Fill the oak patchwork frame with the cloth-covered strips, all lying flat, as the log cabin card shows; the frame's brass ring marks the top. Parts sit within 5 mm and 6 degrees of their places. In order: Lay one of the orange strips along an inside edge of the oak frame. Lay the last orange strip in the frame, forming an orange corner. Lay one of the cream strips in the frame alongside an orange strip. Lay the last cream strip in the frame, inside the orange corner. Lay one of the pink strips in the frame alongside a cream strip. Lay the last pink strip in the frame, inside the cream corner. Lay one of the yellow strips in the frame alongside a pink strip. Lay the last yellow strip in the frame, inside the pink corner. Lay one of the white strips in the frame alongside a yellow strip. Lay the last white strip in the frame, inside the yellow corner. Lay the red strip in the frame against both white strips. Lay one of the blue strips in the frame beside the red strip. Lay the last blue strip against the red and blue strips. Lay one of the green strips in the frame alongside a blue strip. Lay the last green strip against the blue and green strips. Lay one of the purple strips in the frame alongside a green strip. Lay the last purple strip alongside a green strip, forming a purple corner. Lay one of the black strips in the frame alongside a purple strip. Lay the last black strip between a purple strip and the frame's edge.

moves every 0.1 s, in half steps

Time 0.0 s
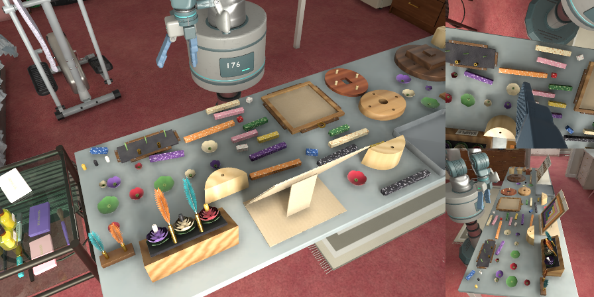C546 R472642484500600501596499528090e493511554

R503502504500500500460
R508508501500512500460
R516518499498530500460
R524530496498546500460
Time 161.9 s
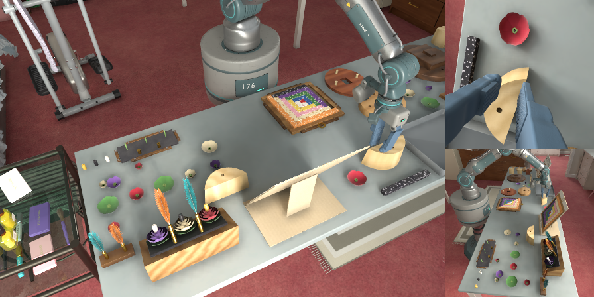C546 R615689433503600493458508590027e569580507

R556514417493500497500
R551534426
R543546437495500497500
R530544454
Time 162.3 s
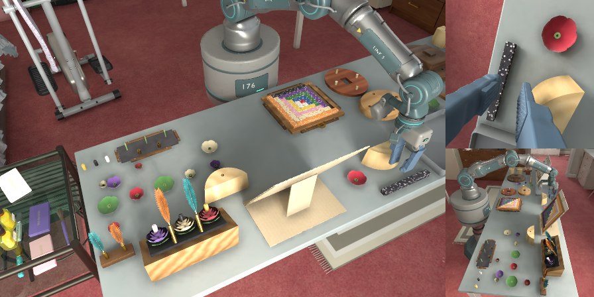C546 R625695418504599491458510590027e575602499

R521530470496500499500
R512516488
R508508497
hold
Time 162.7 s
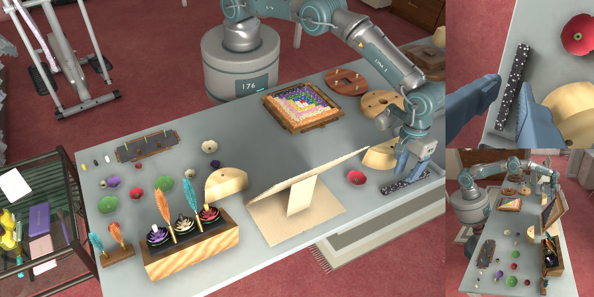C546 R627699414505599489458512590027e576610497

hold
hold
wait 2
R502500500
hold
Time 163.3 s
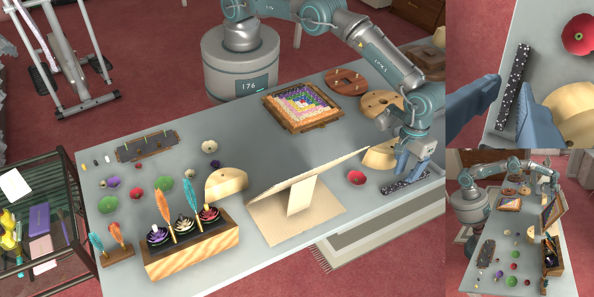C546 R627699414505599489458512590027e576610497

hold
hold
R502522500
R502540498
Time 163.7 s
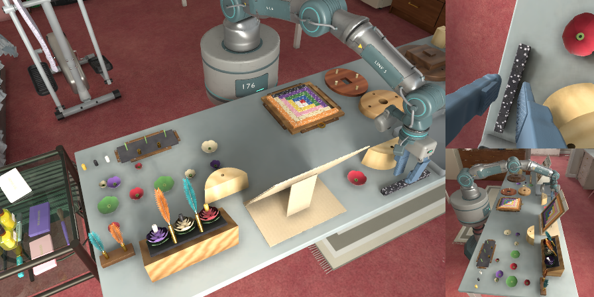C546 R627701414505599489458512590027e576611497

R502548498
R502540498
R502534500
R502526500
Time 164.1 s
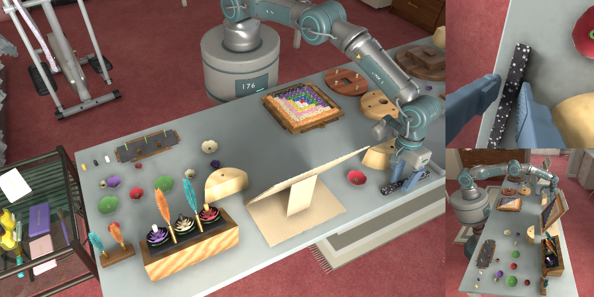C546 R627709413505599489458512590027e577617496

R502516502
hold
hold
R502500500500500500485
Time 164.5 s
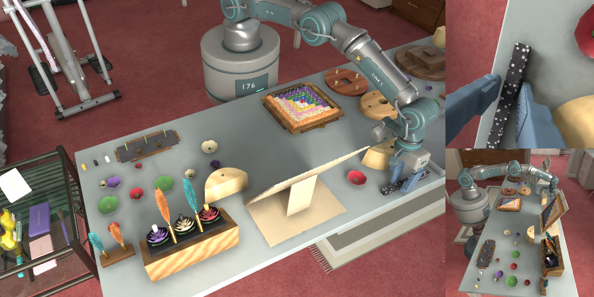C546 R627710413505599489458512590027e577618496

hold
hold
R502502502
R503498504
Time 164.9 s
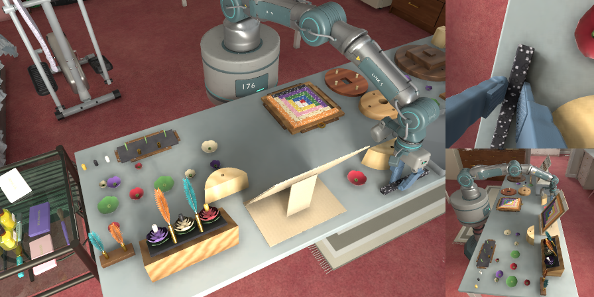C546 R627710413505599489458512590018e577618496

R501474508500502500500
R499444514500506500500
R490422532500514500500
R483418554502520502500
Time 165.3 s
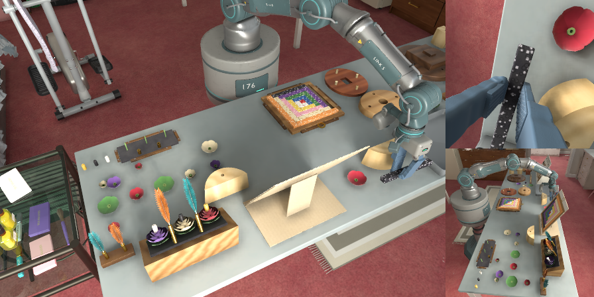C546 R626698417505599488464513593018e576606498

R479428573502526502500
R475446586504532501500
R471472597506536501500
R468492603506538501500
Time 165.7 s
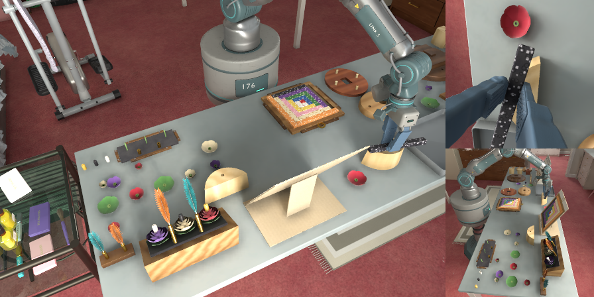C546 R620688436502599490487511599018e572582508

R467506606504540501500
R467506606504540501500
R469506607506540501500
R469508607506540501500
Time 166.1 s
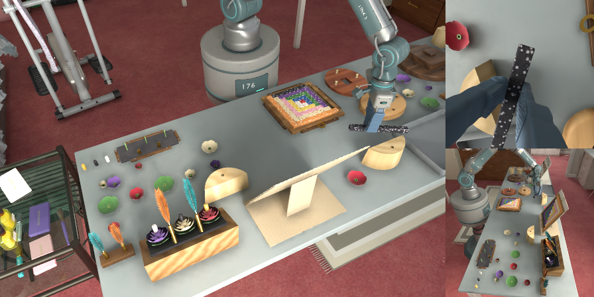C546 R612689457499600492516508598018e569568519

R468512605506540499500
R468514605506540499500
R468514605506540499500
R468514605504538499500
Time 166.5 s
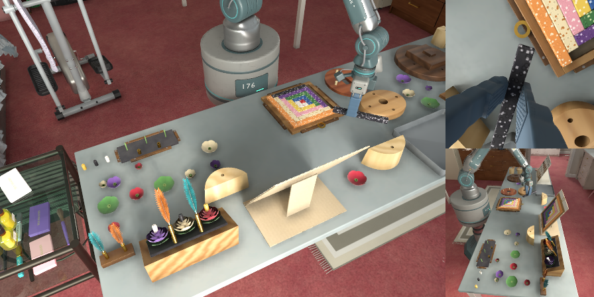C546 R605692479498600495544506590018e567559528

R468516605504538499500
R469516607504540499500
R469516607506540499500
R468516605506540497500
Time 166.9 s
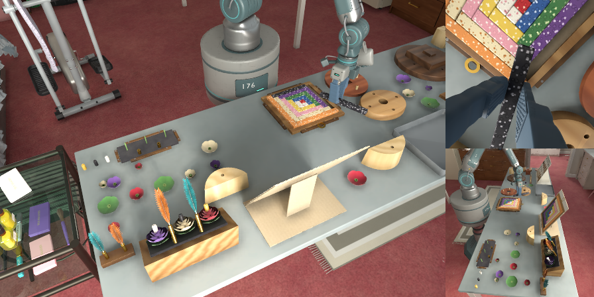C546 R597695501498600497568503573018e565552537

R470518603504540497500
R470520603504538497500
R471522599504536499500
R475522588504532499500
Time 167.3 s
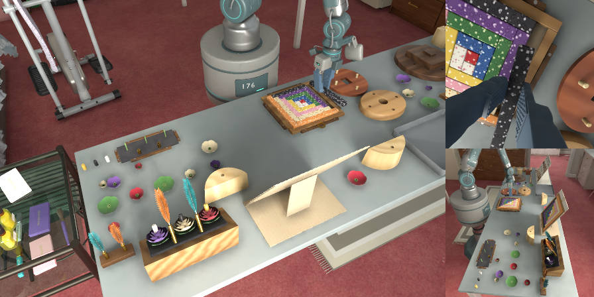C546 R590698521499600499585501552018e564549545

R482518566502524500500
R490514543502516498500
R496508523502508500500
hold
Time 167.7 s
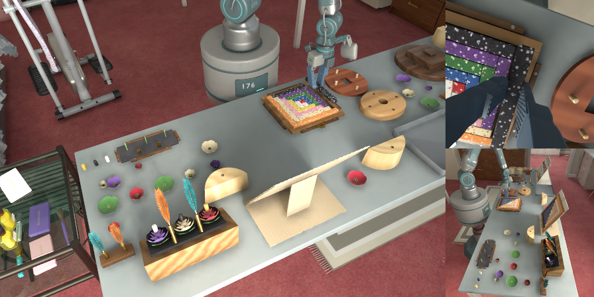C546 R588700529500600500590500543018e565548548

hold
R502502502
hold
hold
R503502504
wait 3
R501514504500502500500
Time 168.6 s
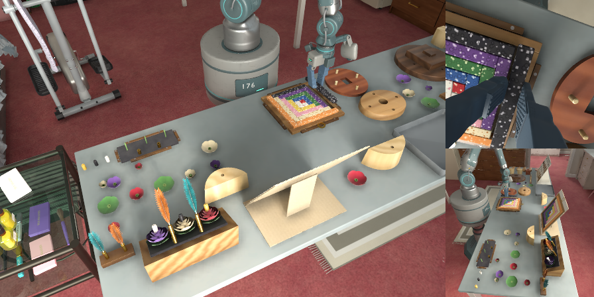C546 R588700529500600500590500544018e565548548

R501524506
R501528504500502500500
R502524502
R502516491
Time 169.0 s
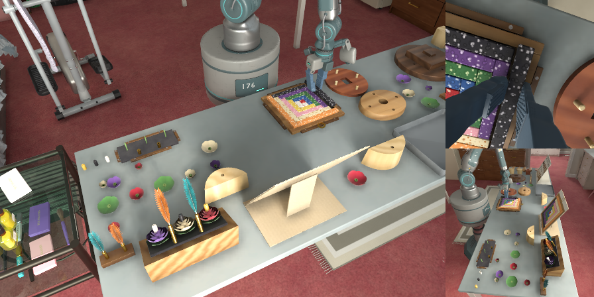C546 R587705529500600500591500542018e569551546

R503508483
R502504487
R501504496
hold
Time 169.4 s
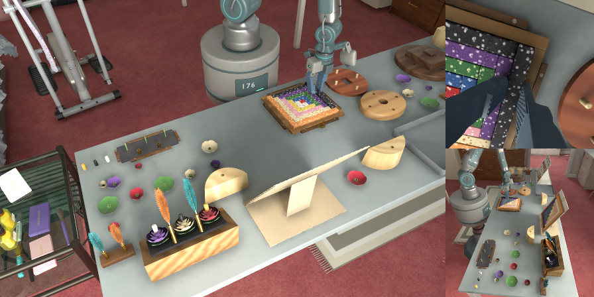C546 R588706527500600501591499542018e569552544

hold
hold
R502502502
hold
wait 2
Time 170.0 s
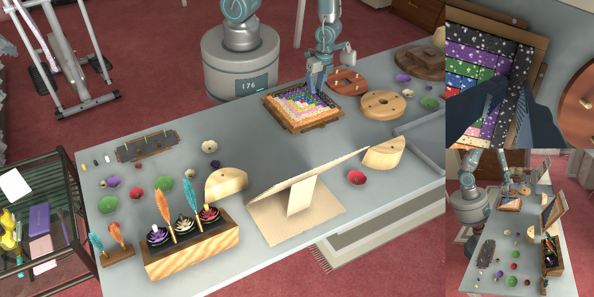C546 R588706527500600501591499542018e569552544

R503502504
hold
hold
hold
R502502502500500500510
